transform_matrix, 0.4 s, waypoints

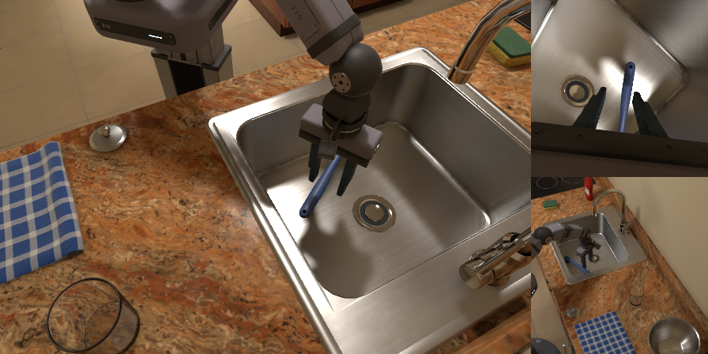R 277 495 78, 0 1 -100, -25 -97 -1, 52. Camera 688 504 668, -53 -18 -83, -32 95 0
matrix: 0.969 -0.248 0.004 0.277 -0.248 -0.969 0.007 0.495 0.002 -0.008 -1.000 0.078; gripper: 0.052

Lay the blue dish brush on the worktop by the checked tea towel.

matrix: 0.971 -0.240 0.005 0.223 -0.240 -0.971 0.008 0.488 0.003 -0.009 -1.000 0.069
